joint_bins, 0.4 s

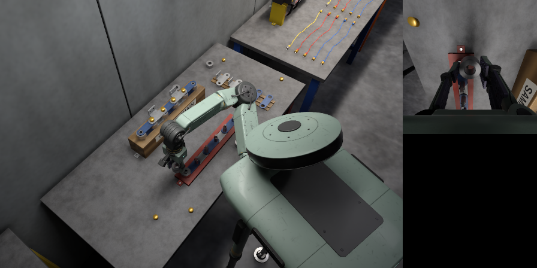R joints 37 107 -64 131 -61 97 -7, 487 176 99, 1 0 -100, 96 29 1, 42. Torso joints 596. Base. Camera -113 471 1259, 47 -33 -81, -58 -82 0

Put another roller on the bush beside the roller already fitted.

185 120 144 144 137 136 90 70 127 128 128 128
